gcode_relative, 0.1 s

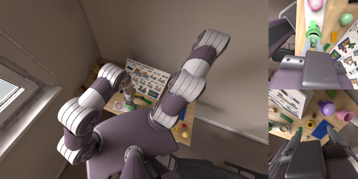R 281 -471 243, 0 0 -100, 0 -100 0, 94. L 276 -85 154, -1 1 -100, 80 -60 -1, 21. Base. Camera 2 -24 936, 44 -15 -89, -32 -95 0

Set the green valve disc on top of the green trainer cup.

T2 G91 G1 X0.3 Y-0.2 Z-1.3 A1.1 B1.3 C0.0 S0.0
